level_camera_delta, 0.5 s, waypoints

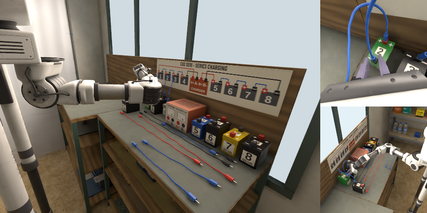R -79 262 1092, 21 72 66, 96 0 -29, 25. Base. Camera 410, 1 33 94, 100 -4 0

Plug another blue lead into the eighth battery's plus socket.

R482476443488489502512 B500500500
